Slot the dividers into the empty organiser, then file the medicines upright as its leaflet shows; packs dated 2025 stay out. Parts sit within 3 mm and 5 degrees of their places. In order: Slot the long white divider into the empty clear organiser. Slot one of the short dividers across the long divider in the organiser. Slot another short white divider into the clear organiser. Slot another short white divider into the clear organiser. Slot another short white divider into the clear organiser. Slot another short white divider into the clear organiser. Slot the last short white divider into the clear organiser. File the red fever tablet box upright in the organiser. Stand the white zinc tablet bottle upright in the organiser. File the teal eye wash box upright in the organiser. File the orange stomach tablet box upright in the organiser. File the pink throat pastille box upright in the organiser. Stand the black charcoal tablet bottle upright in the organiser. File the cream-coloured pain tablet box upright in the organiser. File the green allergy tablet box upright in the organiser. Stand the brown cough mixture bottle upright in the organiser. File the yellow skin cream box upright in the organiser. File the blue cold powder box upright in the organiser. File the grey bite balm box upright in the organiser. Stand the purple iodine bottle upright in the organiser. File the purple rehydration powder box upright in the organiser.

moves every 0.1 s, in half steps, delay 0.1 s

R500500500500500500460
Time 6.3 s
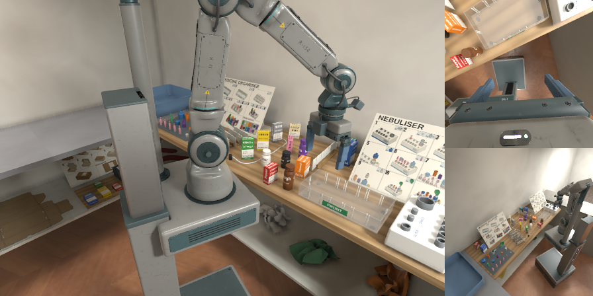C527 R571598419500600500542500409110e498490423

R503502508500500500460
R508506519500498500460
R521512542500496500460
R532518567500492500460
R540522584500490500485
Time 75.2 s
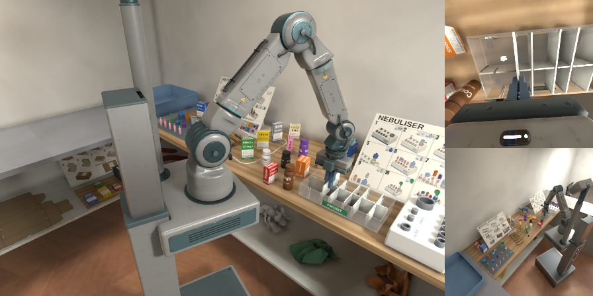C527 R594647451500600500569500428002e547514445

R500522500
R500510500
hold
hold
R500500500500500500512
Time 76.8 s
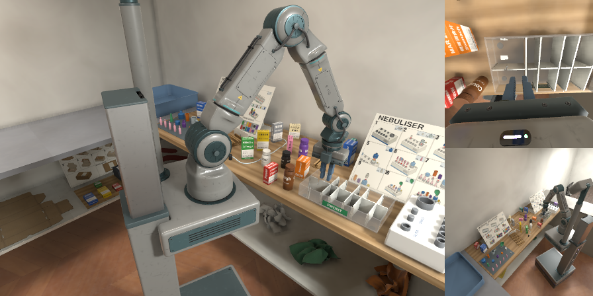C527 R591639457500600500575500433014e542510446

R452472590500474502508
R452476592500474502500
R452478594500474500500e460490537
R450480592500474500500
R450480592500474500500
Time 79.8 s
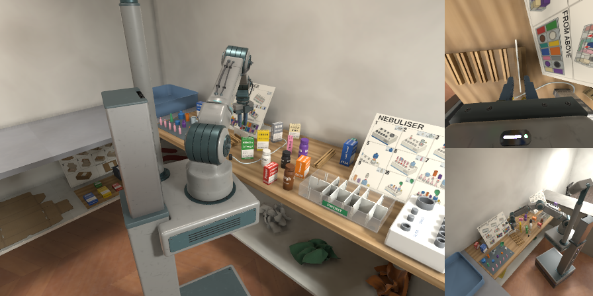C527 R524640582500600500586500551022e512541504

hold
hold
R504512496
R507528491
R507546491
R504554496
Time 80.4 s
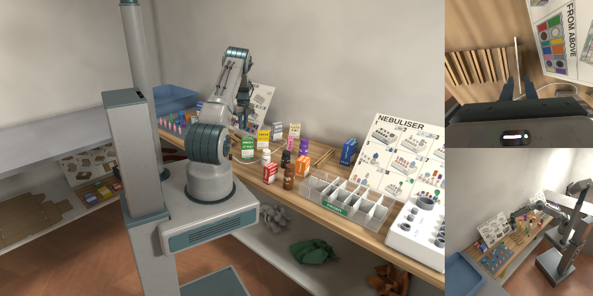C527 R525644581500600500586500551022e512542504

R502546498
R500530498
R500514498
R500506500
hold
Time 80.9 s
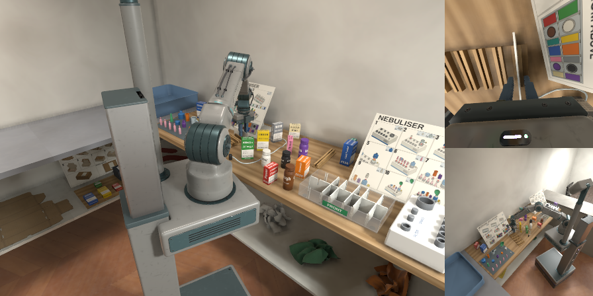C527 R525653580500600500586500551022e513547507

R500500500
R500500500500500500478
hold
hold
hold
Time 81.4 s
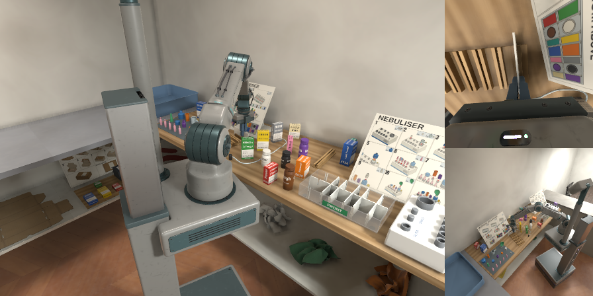C527 R525653580500600500586500551002e513547507

R500496498
R500484498
R502466498
R505444491500504500500
R510424479500512500500
R521416457500520500500
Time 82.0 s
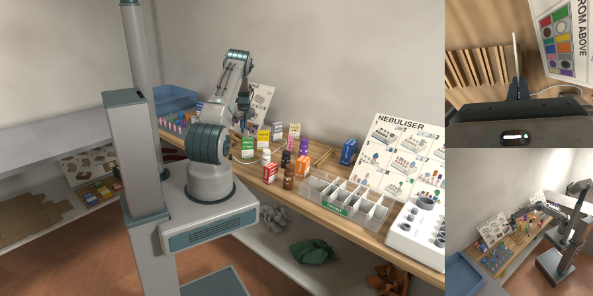C527 R525646579500600500587500550002e513542504

R531420438498526500500
R538424425498528500500
R537428421498528500500
R539432419500528502500
R543436417500528502500
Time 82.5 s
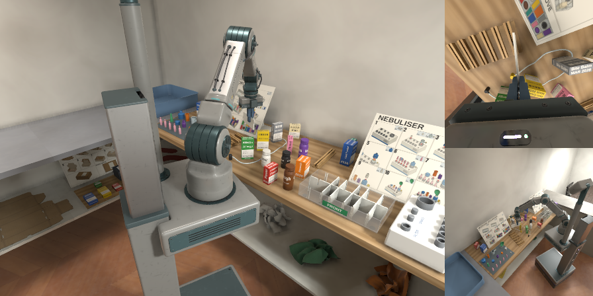C527 R533625563500600500596500529002e514522490

R546446412498528500500
R546458408498526500500
R547474404498526500500
R551486400500528500500e494464444
R551500400500528500500
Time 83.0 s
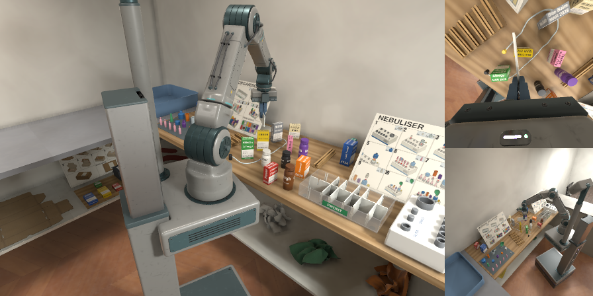C527 R546612539500600500600500503002e514507471

R549510402500528500500
R549516402498528500500
R549518400498528500500
R549520400500528500500
R551520402500528500500
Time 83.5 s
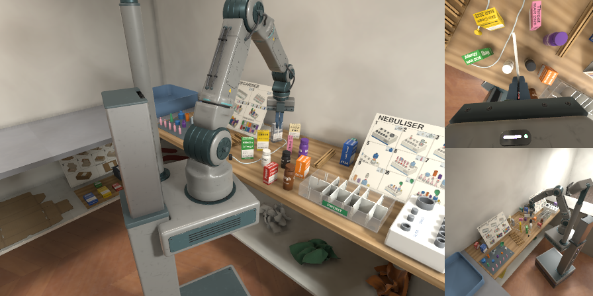C527 R559615512500600500597500476002e515501459

R549520402500528500500
R549520402498528500500
R549520402498526500500
R551522402500526500500
R549526402500528500500
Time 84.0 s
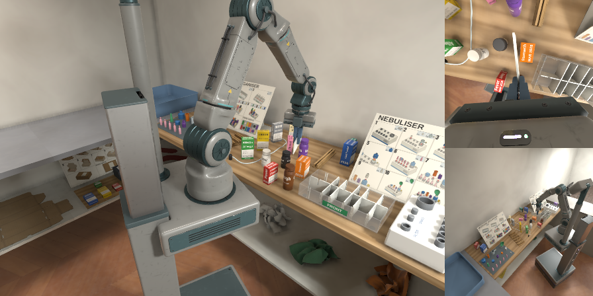C527 R573620485500600500588500452002e520500451

R547532404500528498500
R541548417500526498500
R532560432500524500500
R521550459500520500500
R508532483498512500500
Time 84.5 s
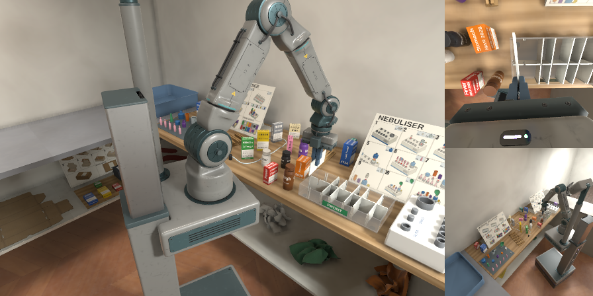C527 R585632462500600500573501432002e532504447

R502516496
R500510500500502498500
hold
R500502500
hold
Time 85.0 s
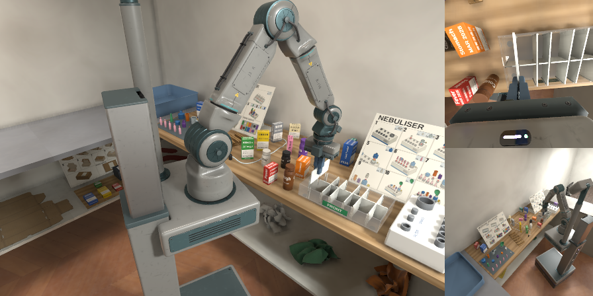C527 R586637459500600500569500427002e535507448

hold
hold
R500508500500498502500
R500516500
R500520500500500502500
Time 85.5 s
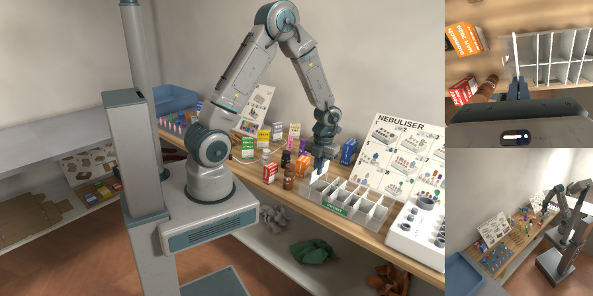C527 R586638460500600500569500428002e536507448

R498520500
R500528500
R500538500
R500544500
R500542500
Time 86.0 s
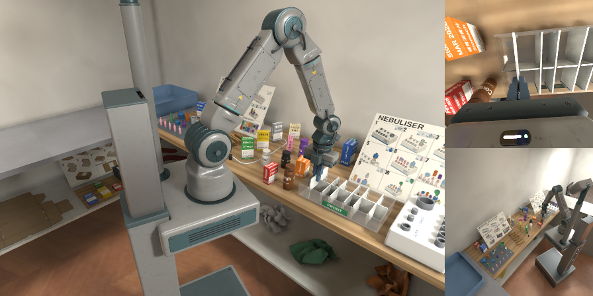C527 R586646460499600500569501428002e541511450

R500532500
R500522500
R500512500
hold
hold
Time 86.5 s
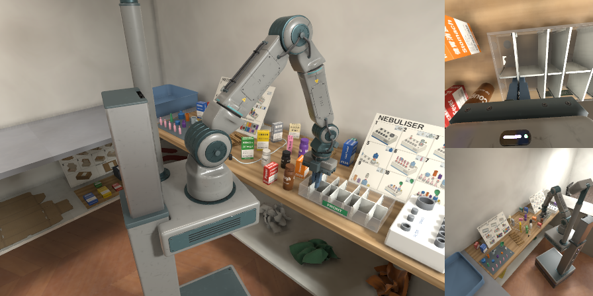C527 R586653460499600500569501428002e547516451

R500500500500500500512
hold
hold
hold
R500498500
R500486500
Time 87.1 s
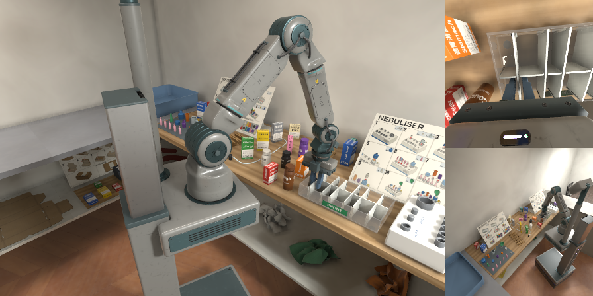C527 R586653460499600500569501428014e547516451

R500472500e479484506
R498456496498504500500e466474504
R493446489498512500500e457466493
R483448472500522500500
R473458457500530500500
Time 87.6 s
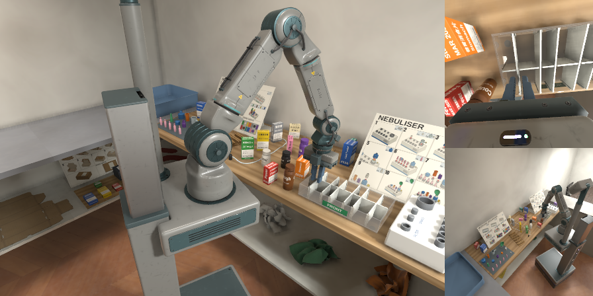C527 R585644459499600499566500425014e540510451

R468470447500534500500
R465476444500536500536
R465478442500536500500
R463480442500536500500
R463484442500534500500
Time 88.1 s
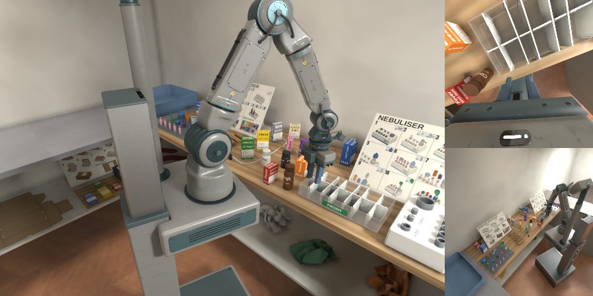C527 R577635445500600500540500408043e530502443

R465484442500534500500
R465482442500536500500
R466484446498534502500
R473488457498526502500
R482492470500518500500
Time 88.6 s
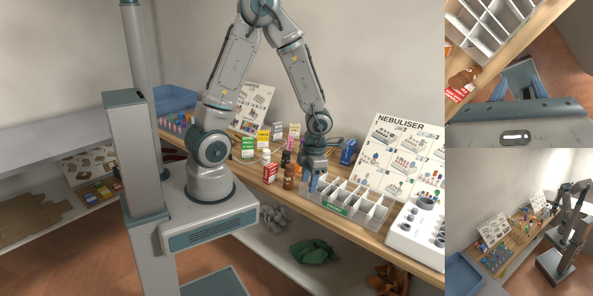C527 R567631429500600500508500400050e521497436

R492496485
hold
R500500500
hold
hold
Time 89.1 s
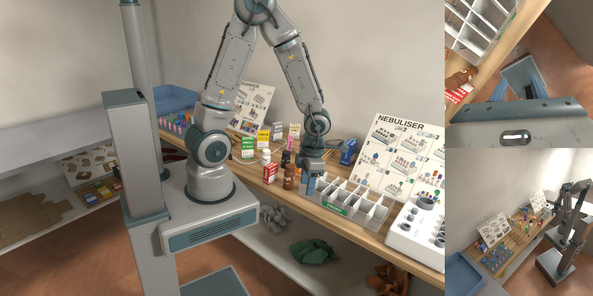C527 R565629425500600500500500400050e519496434

B500500503
B500500509
B500500518
B500500525
B500500531
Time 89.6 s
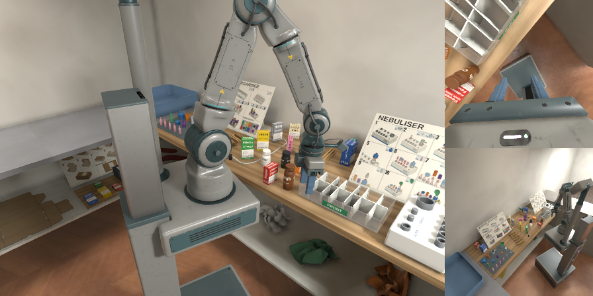C527 R564629427500600500502500400050e519496435

R500500502 B500500537
B500500543
B500500549
B500500554
B500500560
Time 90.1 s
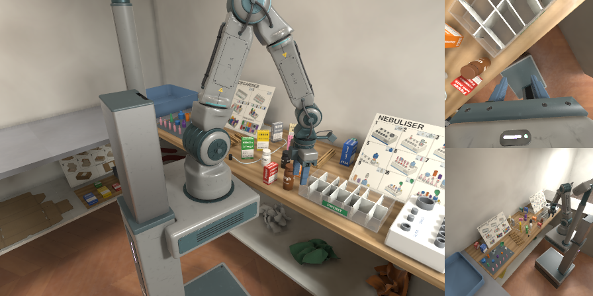C527 R562629441500600500517500401050e515496442

B500500564
B500500569
B500500573
B500500576
R498500500 B500500579
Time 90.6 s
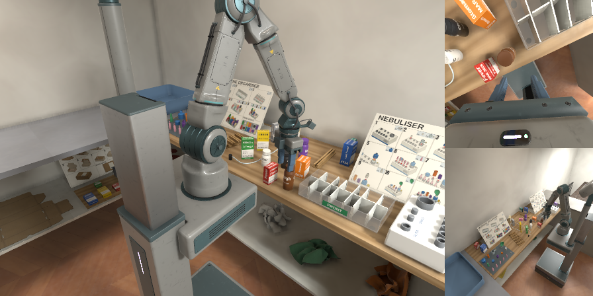C527 R553629462500600500540500409050e508496451

B500500582
B500500584
B500500585
B500500586
B500500586
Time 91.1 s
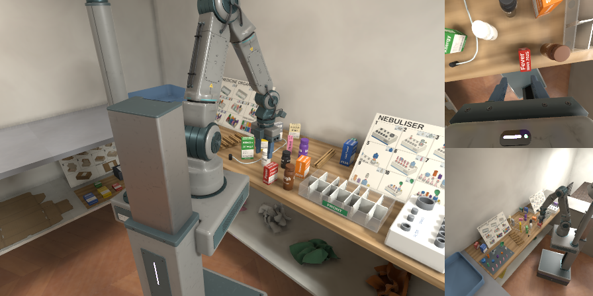C527 R536629484500600500566500425050e496496460

B500500585
B500500584
B500500583
B500500581
B500500578
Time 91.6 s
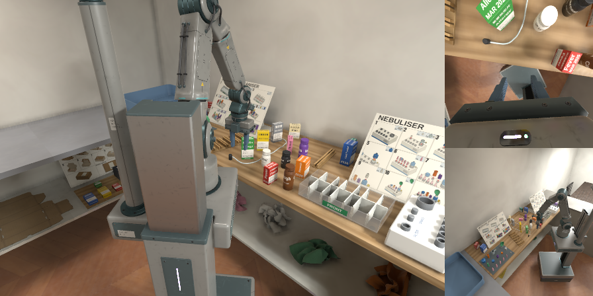C527 R512629500500600500586500449050e481496465

B500500575
B500500571
B500500567
B500500562
B500500557
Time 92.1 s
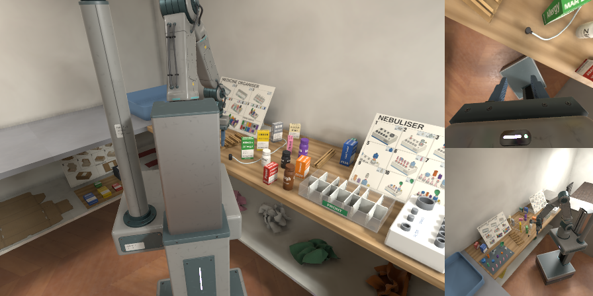C527 R488629507500600500597500475050e468496465

B500500551
B500500545
B500500539
R502500502 B500500533
B500500527
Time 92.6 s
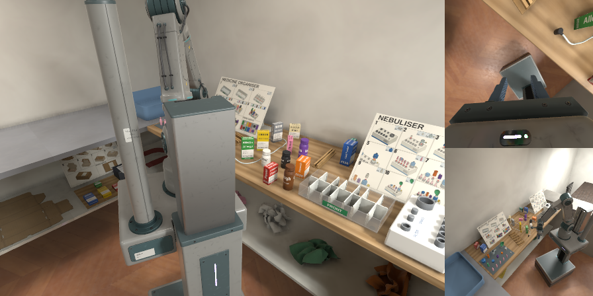C527 R471629508500600500600500494050e459496463

B500500520
B500500513
B500500506
R502500500 B502500502
B508500502
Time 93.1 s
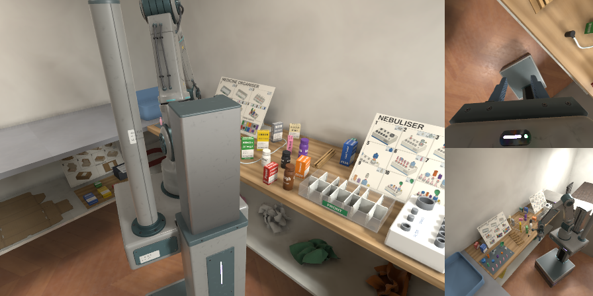C527 R465629508500600500600500500050e456496462

B515500504
B523500506
B530500509
B536500511
B542501513
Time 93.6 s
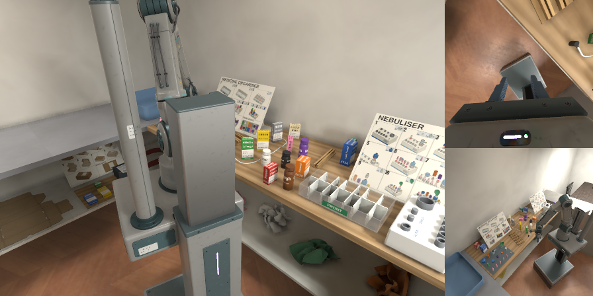C527 R459629516500600500600500502050e451496471

B548501515
B553501516
B558501516
B562501518
B566501519
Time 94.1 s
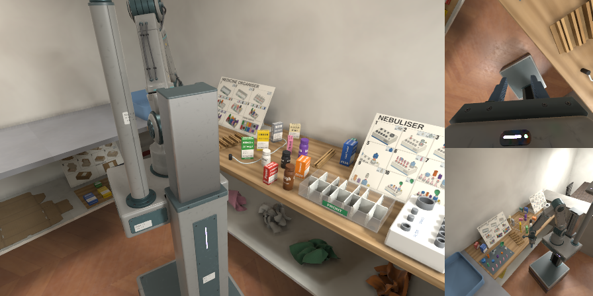C527 R442629539500600500600500508050e436496493

B568501520
R498500500 B570502521
B571502522
B572502521
B572501519
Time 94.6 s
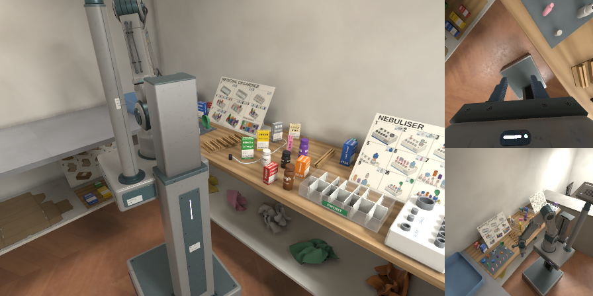C527 R414629569500600500599500516050e413496523

B571501520
B569501521
B567502521
B564501519
B560501517
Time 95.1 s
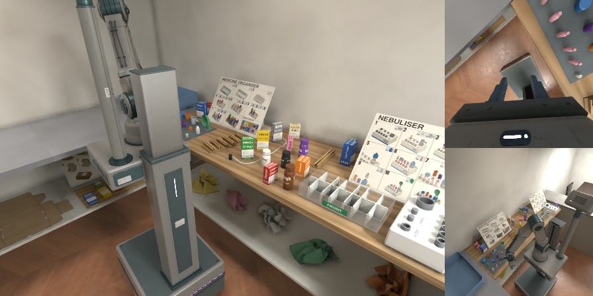C527 R385629598500600500597500523050e387496552

B555501516
B551501516
B545501513
R502500500 B539501511
B532501508
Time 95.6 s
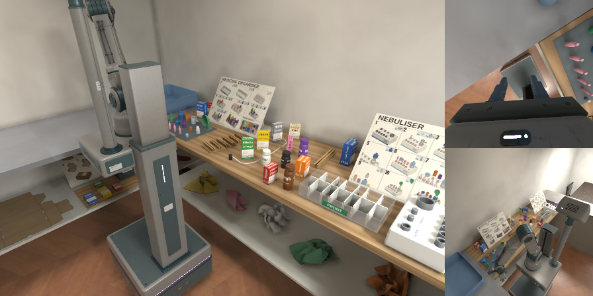C527 R361630619500600500596500529050e366496572

B526500506
B519500504
B512500503
hold
hold
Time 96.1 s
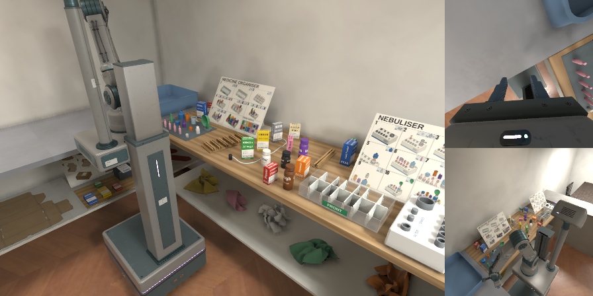C527 R350630627500600500595500531050e356496581

hold
R509488505500506500500 B500500500
R519478512500516500500
R543478521500526500500
R564484533500534500500
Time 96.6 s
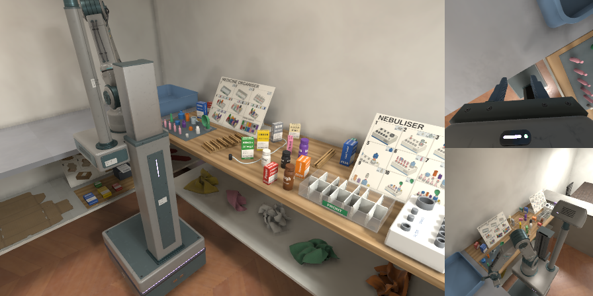C527 R352627628500600500597500526050e358495580

R573492540500538500500
R575498540500538500500
R575502540500538498500
R577504539500538498500
R575504540500538500500
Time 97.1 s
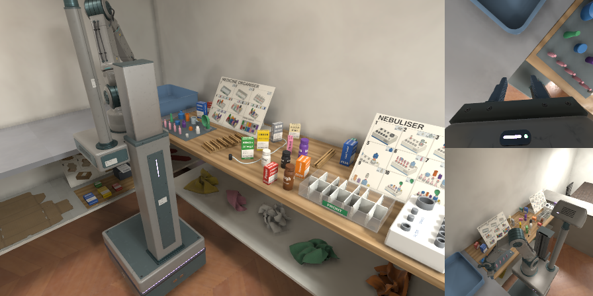C527 R371625638500600500600500492050e361497586

R575504540500538500500
R577504539502538500500
R575504540502538500500
R575504540500538500500
R575504540500538498500
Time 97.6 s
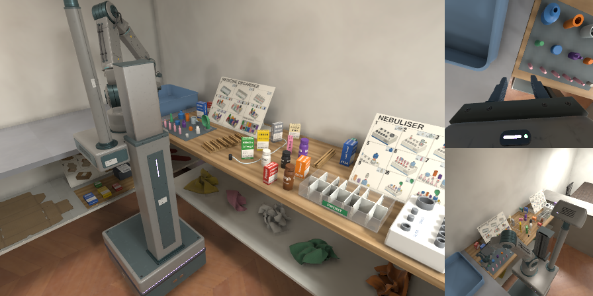C527 R391626649499600500590501457050e363502598

R575506540500538498500
R575504538500538500500
R575504538502538500500
R575504540502538500500e518536550
R575504540500538500500
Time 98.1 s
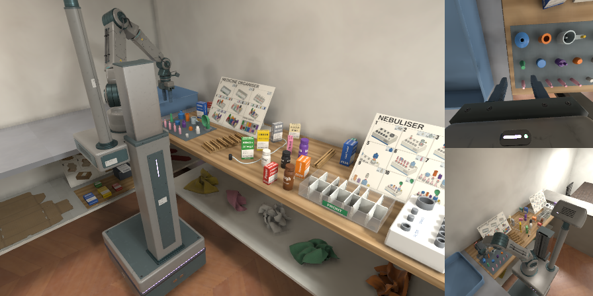C527 R412628660500600500569500428050e368510612

R575504540500538500500
R575504540500538500500
R575504540502538498500
R575506540502538498500
R575504540500538500500
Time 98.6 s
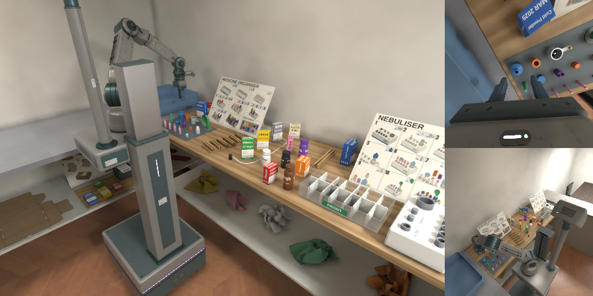C527 R432629671500600500539500408050e375521625

R575504538500538500500
R575504538502538500500
R573504540502538500500
R573504540502538500500
R575506540500538500500
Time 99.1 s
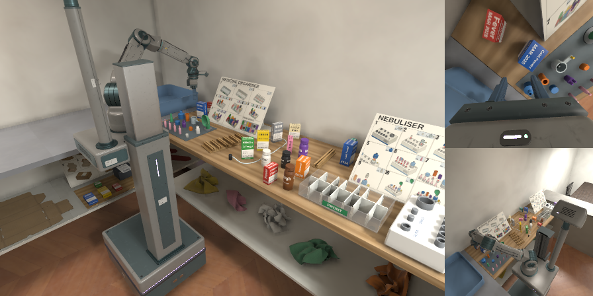C527 R453630682500600500503500400050e388535635

R577504539500538498500
R575504540502538498500
R569504536502536500500
R556500528502528500500
R539496520502518500500
